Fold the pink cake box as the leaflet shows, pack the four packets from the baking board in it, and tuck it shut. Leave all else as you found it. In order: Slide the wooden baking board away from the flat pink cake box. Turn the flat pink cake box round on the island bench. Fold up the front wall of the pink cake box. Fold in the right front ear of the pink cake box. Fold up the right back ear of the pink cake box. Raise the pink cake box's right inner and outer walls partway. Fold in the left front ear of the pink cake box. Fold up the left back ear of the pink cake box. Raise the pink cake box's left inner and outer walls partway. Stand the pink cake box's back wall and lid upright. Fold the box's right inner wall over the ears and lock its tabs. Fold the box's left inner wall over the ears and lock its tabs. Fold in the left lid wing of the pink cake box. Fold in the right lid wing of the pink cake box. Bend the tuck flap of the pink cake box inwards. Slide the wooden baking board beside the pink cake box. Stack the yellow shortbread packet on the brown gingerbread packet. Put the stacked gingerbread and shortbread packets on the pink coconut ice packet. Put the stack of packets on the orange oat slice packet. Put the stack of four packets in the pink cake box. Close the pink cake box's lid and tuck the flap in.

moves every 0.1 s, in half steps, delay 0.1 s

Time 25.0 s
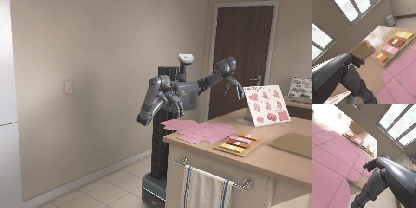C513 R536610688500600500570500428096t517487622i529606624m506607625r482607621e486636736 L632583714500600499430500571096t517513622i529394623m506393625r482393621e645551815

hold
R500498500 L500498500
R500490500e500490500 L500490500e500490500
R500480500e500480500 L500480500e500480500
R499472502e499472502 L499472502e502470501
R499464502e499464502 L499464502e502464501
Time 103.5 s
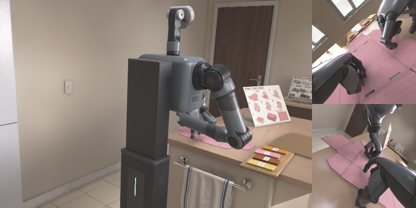C513 R570637650505599509566490575033t517512610i527580612m506544575r487540567e599600550 L592639683500600500425500566000t514449600i524457602m506456568r487459560e491576684

L500514500i501489507m500500501r500500501
L500514500t501510505i501490506m500500504r500501504
L499522498t502506503i501493504m500500506r500501506
L499528498t503501502i500497502
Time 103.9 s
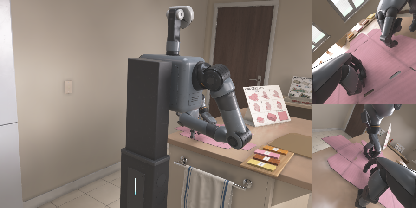C513 R570637649506599509566490575033t517512610i527580612m506544575r487540567e599600550 L592640684501600500425501566000t513454603i524455604m506456568r487459560e491576684

L499530498t505493498i500503498m500500501r500500501
L497534500t505492498i500505498m500500498r500499498
Lt503501503i500497503r500500497
L495536504t503506505i501492506m500501500r500500499
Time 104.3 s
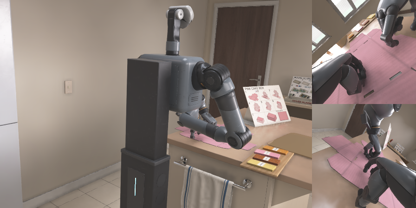C513 R570636649506599509566489575033t517512610i527580612m506544575r487540567e599600550 L593641683502600500425502566000t513452601i524458602m506456570r487459563e492577684

L495538504m500500502r500501502
Lt504503505i501495505m500500503
Lt504501504i500496504m500500502
Lm500500501
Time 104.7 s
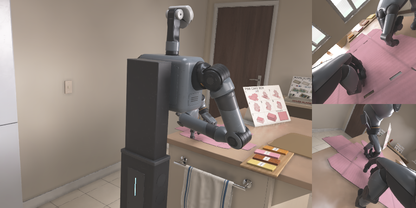C513 R570636649506599509566489575033t517512610i527580612m506544575r487540567e599600550 L593641683502600500425502566000t514452602i524457603m506456571r487460564e492577684

Lt504504505i500494505
Lm500500501
R504508502 Lm500500502r500500501
R502516499
R499520498
R501522502
R505518506498502501500
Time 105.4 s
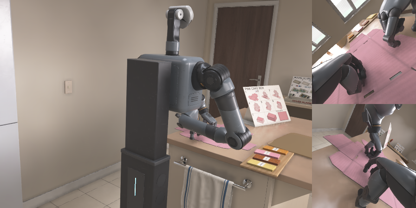C513 R569639648506599509566489575033t517512610i527580612m506544575r487540567e599601549 L593641683502600500425502566000t514452602i524457603m506457572r487460565e492577684

R505514506
R507514505
R507512505500500500500
Rt500499502
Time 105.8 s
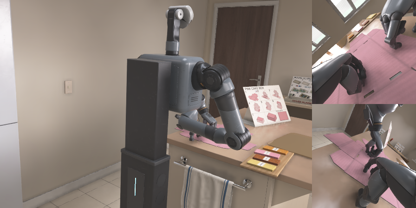C513 R569640648505599509566490574032t517513609i527580612m506544575r487540567e598601549 L593641683502600500425502566000t514452602i524457603m506457572r487460565e492577684

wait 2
R509512508t500499503
R512510511t500498503
R515508514
R515508514 L497540503
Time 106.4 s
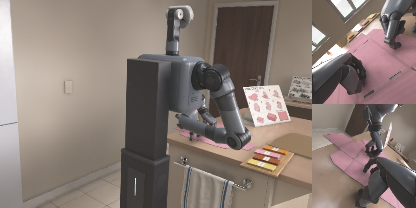C513 R569640648505599509566490574033t517512610i527580612m506544575r487540567e598601549 L593641683502600500425502566000t514452602i524457603m506457572r487460565e492577684

R515508514
R515508514t500501501
R516508512
R515506511
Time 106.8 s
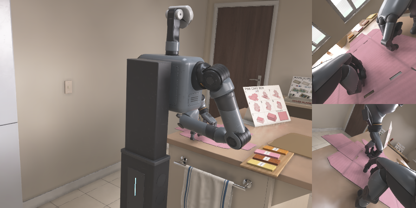C513 R570639650505599509566490574034t517511611i527580612m506544575r487540567e599601550 L593641683502600500425502566000t514452602i524457603m506457572r487460565e492577684

Rt500502500
hold
hold
R507506508
R508508509t500501500
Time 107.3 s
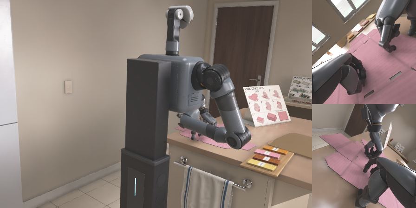C513 R571640651505599509566490574033t517512611i527580612m506544575r487540567e599600551 L593641683502600500425502566000t514452602i524457603m506457572r487460565e492577684

R511508509
R511506509t500501500
R511506509
hold
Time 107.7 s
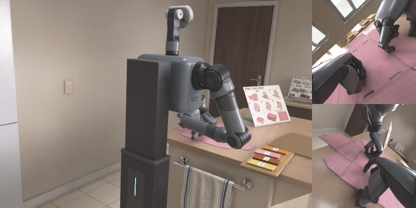C513 R572640651505599509566490574033t518512611i527580612m506544575r487540567e599600551 L593641683502600500425502566000t514452602i524457603m506457572r487460565e492577684

hold
R512504511
R516500515t499503499
R516492515
